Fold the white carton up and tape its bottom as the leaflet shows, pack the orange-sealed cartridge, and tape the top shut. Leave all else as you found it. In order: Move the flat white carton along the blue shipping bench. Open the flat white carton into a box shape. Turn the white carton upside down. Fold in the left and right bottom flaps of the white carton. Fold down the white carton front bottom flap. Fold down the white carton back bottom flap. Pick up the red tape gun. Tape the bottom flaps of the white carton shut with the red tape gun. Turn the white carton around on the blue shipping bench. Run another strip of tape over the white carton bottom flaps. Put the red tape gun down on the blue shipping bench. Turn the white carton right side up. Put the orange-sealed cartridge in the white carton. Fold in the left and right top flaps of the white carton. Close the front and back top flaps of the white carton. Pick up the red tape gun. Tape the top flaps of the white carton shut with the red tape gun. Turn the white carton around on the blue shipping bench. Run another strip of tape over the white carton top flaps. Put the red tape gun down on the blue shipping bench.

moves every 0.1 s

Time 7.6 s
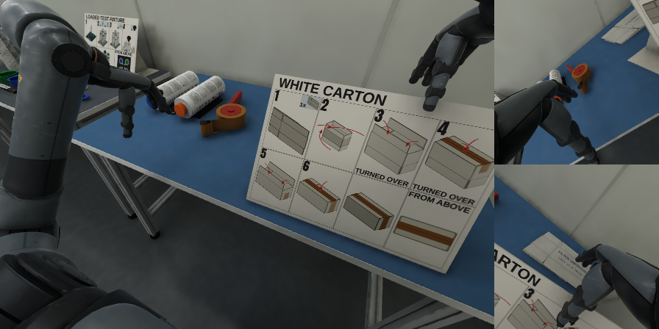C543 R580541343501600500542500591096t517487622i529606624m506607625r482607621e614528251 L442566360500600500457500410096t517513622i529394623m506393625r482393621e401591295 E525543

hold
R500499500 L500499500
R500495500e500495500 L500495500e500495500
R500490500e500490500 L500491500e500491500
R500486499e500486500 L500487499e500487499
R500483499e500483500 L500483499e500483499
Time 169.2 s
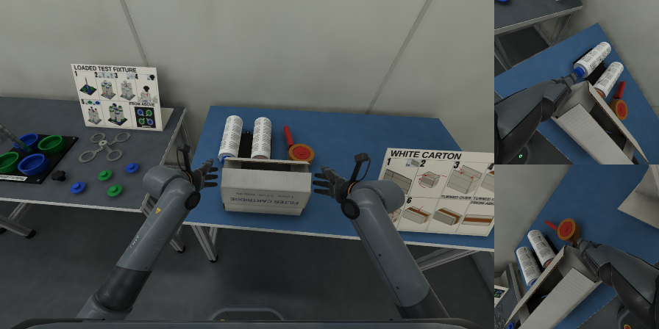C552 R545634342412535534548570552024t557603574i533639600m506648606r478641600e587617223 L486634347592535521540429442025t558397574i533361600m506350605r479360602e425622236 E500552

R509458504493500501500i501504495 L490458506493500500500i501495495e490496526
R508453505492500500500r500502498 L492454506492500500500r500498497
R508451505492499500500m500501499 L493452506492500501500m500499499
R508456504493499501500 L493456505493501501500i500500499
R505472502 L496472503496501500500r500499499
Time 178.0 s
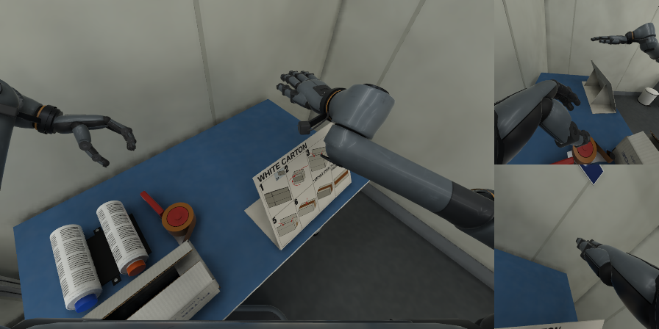C552 R532588363489591541476458587028t558603574i533642596m506653602r478644597e614582271 L420599338553572455435500424054t517489624i527418625m506418625r484418621e389593258 E500552

L501546501
L501555500
L501553500
L501554499
L501553500
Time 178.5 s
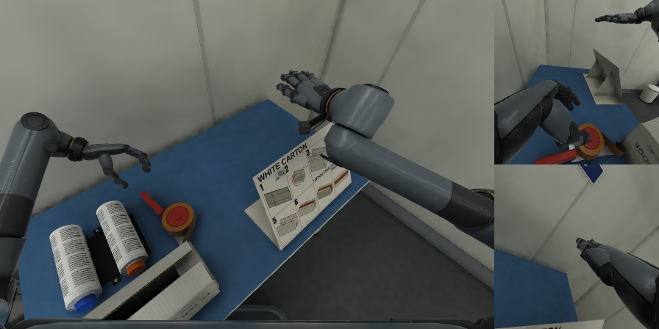C552 R532588363489591541476458587028t558603574i533642596m506653602r478644597e614582271 L421627338554571455435500424054t517489624i527418625m506418625r484418621e394600256 E500552

L501553501
L501553501
L501553500
L501549499500501501500
L501529500
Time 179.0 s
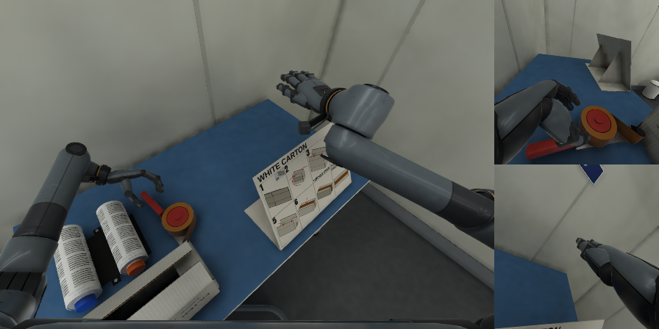C552 R532588363489591541476458587028t558603574i533642596m506653602r478644597e614582270 L421656338553571454435500424054t517489624i527418625m506418625r484418621e401605260 E500552

L501510500
hold
hold
hold
hold
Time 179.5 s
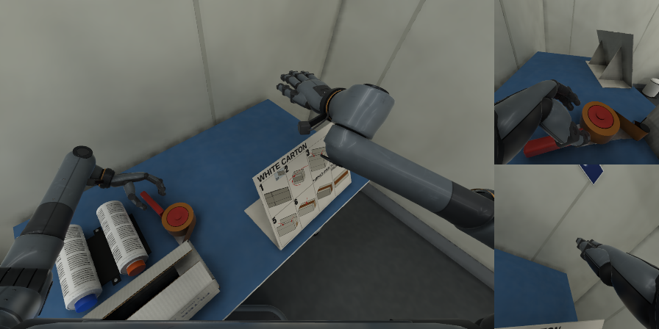C552 R532588363489591541476458587028t558603574i533642596m506653602r478644597e614582271 L422658339553572454435500424054t517489624i527418625m506418625r484418621e402605261 E500552

L499500501
hold
L499499500
hold
hold
hold
